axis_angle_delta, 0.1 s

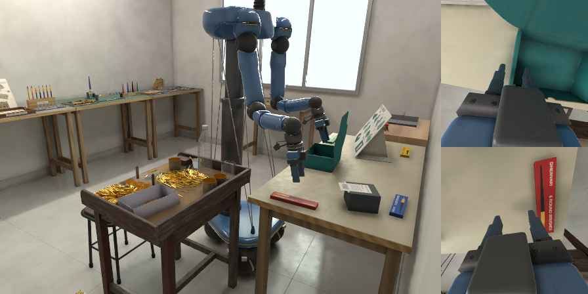R 515 -484 82, 21 5 -98, 6 -100 -4, 58. L 466 84 106, 37 3 -93, 6 -100 0, 40. Base. Camera 908 -1681 596, -53 79 -30, 83 56 2

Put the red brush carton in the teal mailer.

right position: 0.5 -5.8 -1.1; rotation: -0.99 0.13 0.00 1.4
left position: 0.0 0.0 0.0
base: 0.0 0.0 0.0
